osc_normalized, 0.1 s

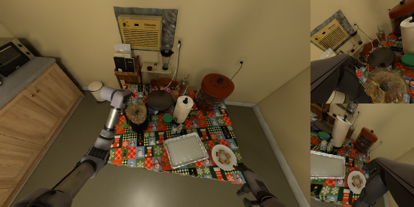R 361 -387 326, 0 0 -100, 100 0 0, 96, tips 15 -12 123, 26 105 124, 5 106 125, -16 106 122, -40 102 103. L 586 353 383, 1 -3 -100, -100 -4 -1, 72, tips 15 13 123, 26 -105 125, 5 -44 74, -11 -40 66, -27 -38 59. Base. Head 20 55. Camera 228 24 995, 54 20 -82, 34 -94 0

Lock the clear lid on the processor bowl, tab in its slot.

[0.000, 0.000, 0.000, 0.000, 0.000, 0.000, -1.00, 0.000, 0.000, 0.000, 0.000, 0.000, 0.000, 0.000, 0.000, 0.000, 0.000, 0.000, 0.000, 0.000, 0.000, 0.000, 0.000, 0.000, 0.000, 0.000, 0.000, 0.000, -0.49, 0.000, 0.000, 0.000, 0.000, 0.000, 0.000, 0.000, 0.000, 0.000, 0.000, 0.000, 0.000, 0.000, 0.000, 0.000, -0.048, 0.121, -0.065, 0.000, 0.000]
